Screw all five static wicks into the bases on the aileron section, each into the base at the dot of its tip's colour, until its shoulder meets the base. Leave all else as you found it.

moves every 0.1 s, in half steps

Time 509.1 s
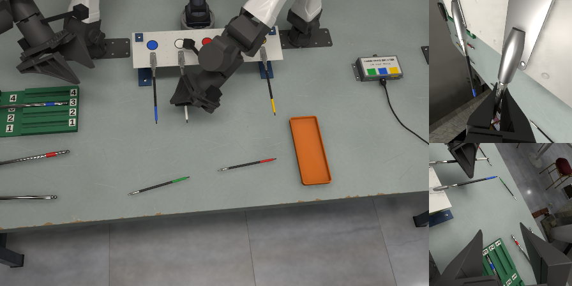C566 R437689375543576451482454413075 L482711374434559454567575500013

L564546523510500484500
L571542521
L573540521
L574538519
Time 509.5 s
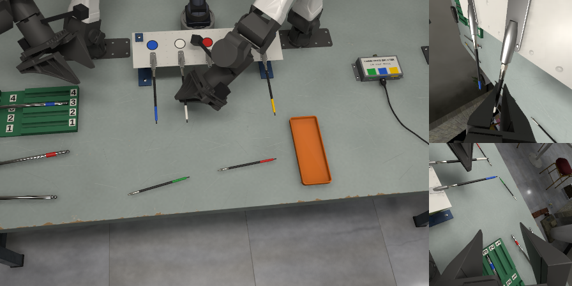C566 R437689375543576451482454413075 L486707375431557455564577499013

L566532517
L535512510
L499486502
L468456495
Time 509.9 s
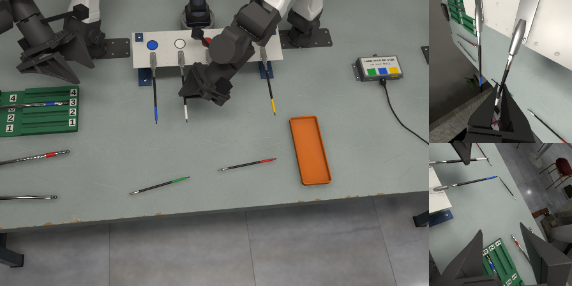C566 R437689375543576451482454413075 L487703375438566457572570504012

L448434490
L441440486
L433454487
L422464486
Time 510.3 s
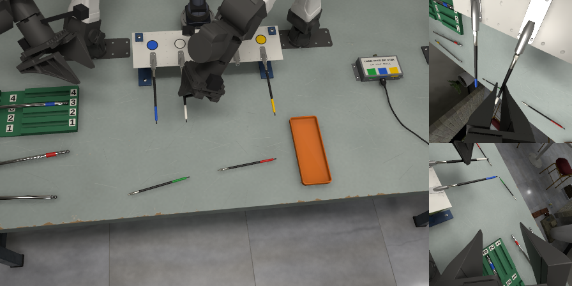C566 R437689375543576451482454413075 L486703375453578459583555509013

L418470486
L414470485
L421474485
L448494490
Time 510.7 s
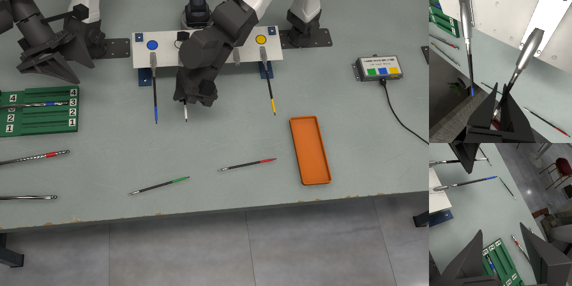C566 R437689375543576451482454413075 L483708375452578459583555508012

L484518497
L520544505
L549562511
L554550515
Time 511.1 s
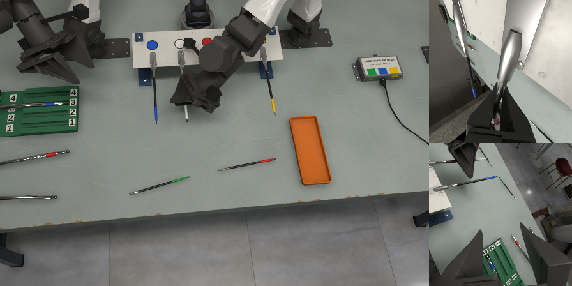C566 R437689375543576451482454413075 L482711374433559455567575500013

L564546516
L571544516
L572542517
L574538518
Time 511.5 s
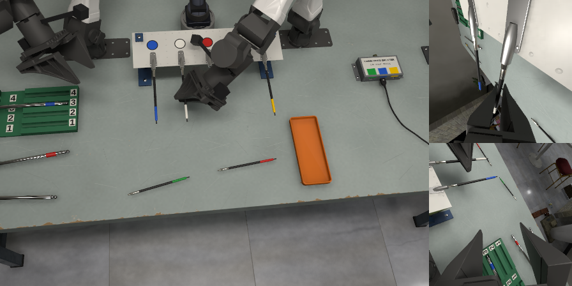C566 R437689375543576451482454413075 L486707375431557455564577499013

L567534515
L537510509
L507486505511496468488
L499484504
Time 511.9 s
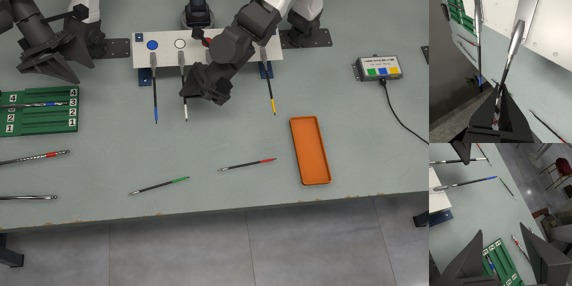C566 R437689375543576451482454413075 L488703375439566456572569504005

hold
hold
L499494502499502502500
L499492502498502512500
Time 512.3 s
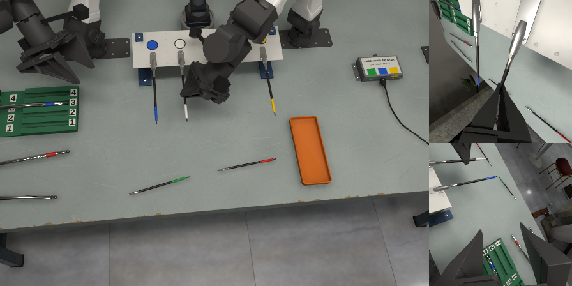C566 R437689375543576451482454413075 L488703375441568457574567505005

L499492502496502524500
L499492502496504530500
L499494502496504530510
L501494503496502522507
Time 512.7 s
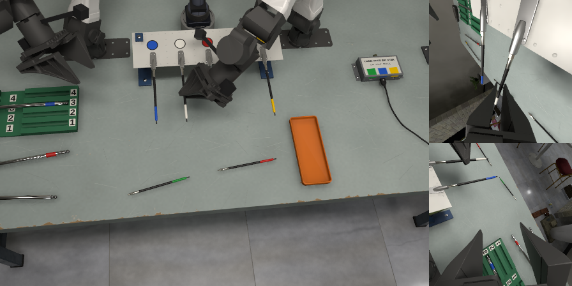C566 R437689375543576451482454413075 L488702375430556456561579503015

hold
hold
hold
hold
R510508491493480508497 L541474504500500500500
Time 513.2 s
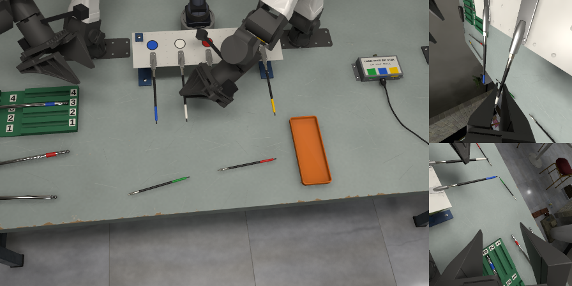C566 R438689375543576451483454413075 L488702375428554456559581502012

R518518479486462516494 L582450508500500500505
R525524471480446521500 L610440513499500497500
R528526468478440522497 L617446518499500497503
R529528466477438524500 L624456520
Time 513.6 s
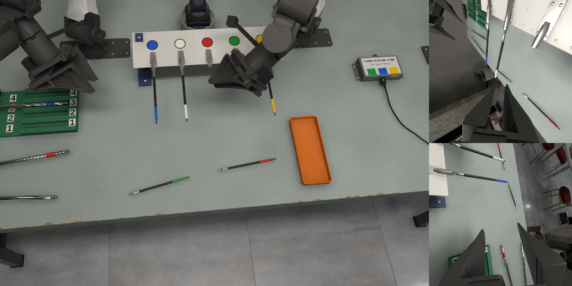C566 R442693370549576458519443420066 L509691377429554455560580502020

R529528466477438524497 L627466524501500498503
R531528466477438524500 L629476524501500496500
R531528466475438523500 L629482526501500496503
R531528466474438520500 L631484527
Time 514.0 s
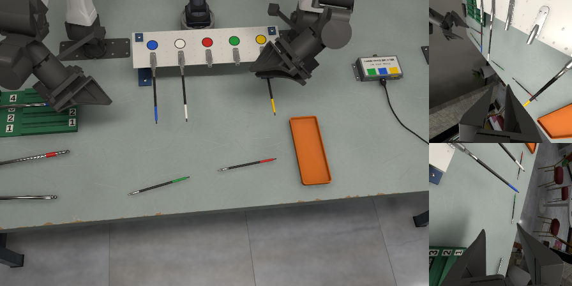C566 R448698364553578466556438445063 L533687381430556455561579502026

R533528467474436519495 L632488527501502498504
R535528468473436518500 L627492525501502498500
R535526466473436516500 L613496523501500498500
R535526466472436513500 L573498515
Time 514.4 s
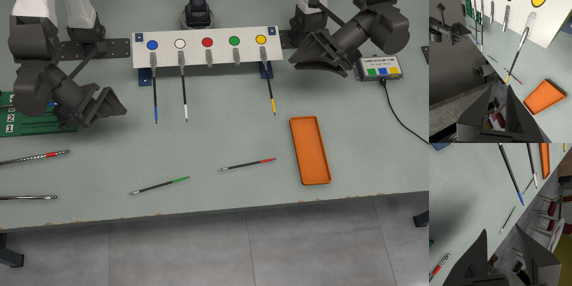C566 R454703358557579476577439483058 L556686386431557455563578503030

R535528466472436513496
R535528468473436512500 L508498501
R535526468473436512500
R535526468471436509500
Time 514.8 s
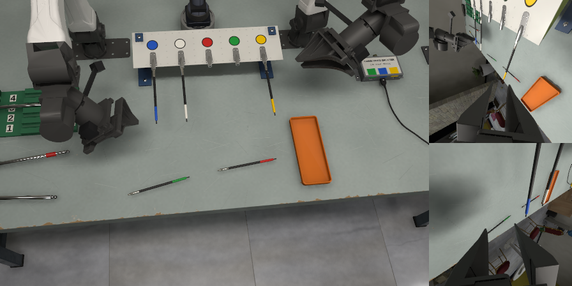C566 R461708351559580486579446528054 L558686386431557455563578503030

R535526468471436509495
R534526470471434509500
R534526470473434510500
R534526470473436510500
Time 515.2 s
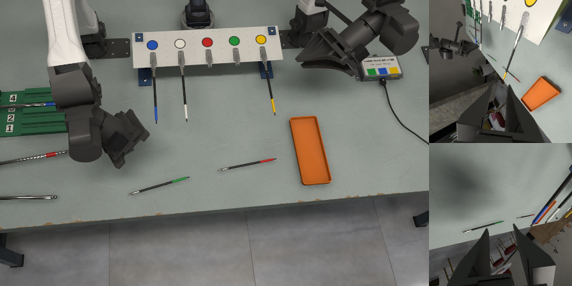C566 R468713346558581496562459567049 L558686386431557455563578503030

R535526468473436510495
R535526468472436507500
R535526468472434507496
R537526468473434505500
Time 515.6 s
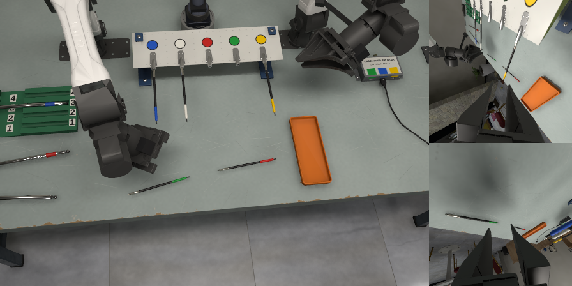C566 R474717339554584505529476593040 L558686386431557455563578503030

R537526468473434505495
R538526469473434503500
R538526469477436500495
R538524471479440499500
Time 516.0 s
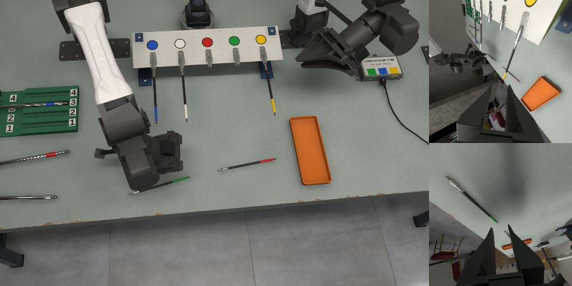C566 R481722334549586513488492599030 L558686386431557455563578503030

R533522473481446500500
R521514482487464500500
R509508493
hold
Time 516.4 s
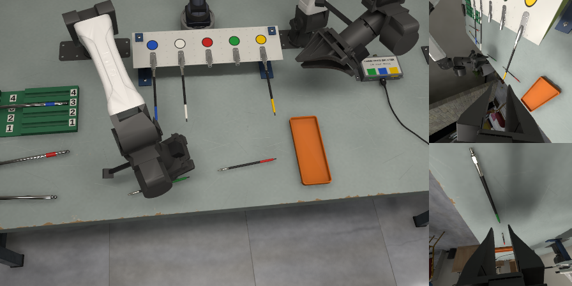C566 R485724331547587516468499595030 L558686386431557455563578503030

R500502500
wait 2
R516522502500498500495
R533542503498498499493
R533550503
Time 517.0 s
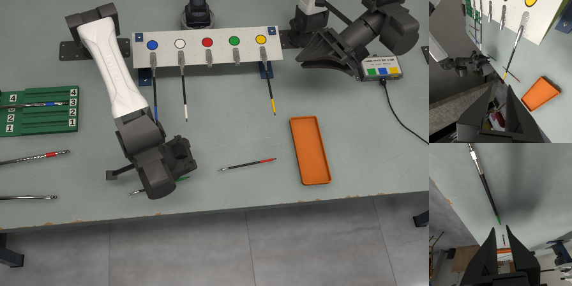C566 R488728331547587516468500595023 L558686386431557455563578503030

R523542502
R510532501
R504526501
R500516500500500500500
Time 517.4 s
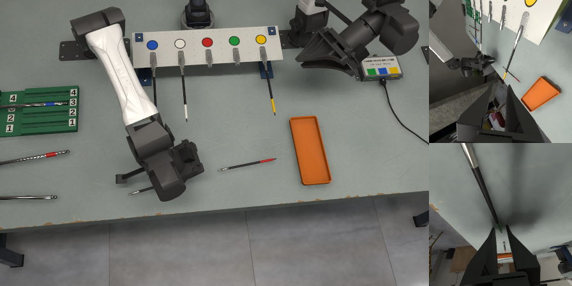C566 R491734331547587516467500595023 L558686386431557455563578503030

hold
hold
R499512497499500502477
hold
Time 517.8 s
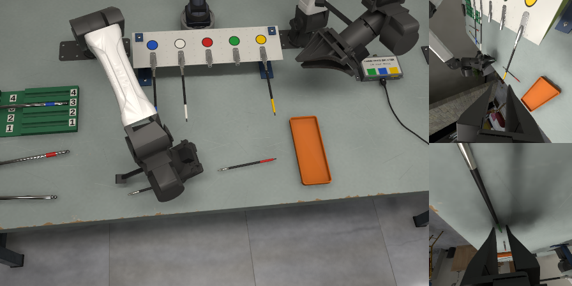C566 R491734332548586517468500595013 L558686386431557455563578503030

hold
R497510497497498503500
hold
hold
R507466498502512501500
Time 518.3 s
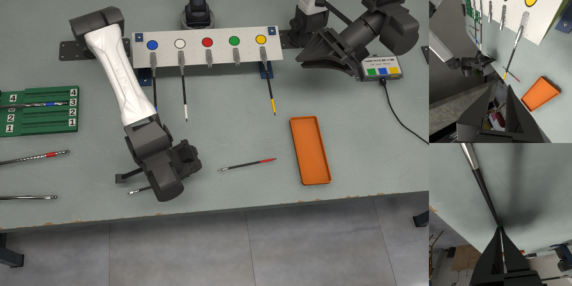C566 R491733332549586516468500595005 L558686386431557455563578503030

R515420501505526498500
R528388505508542494500
R537384509512554491500
R547388512514564490500
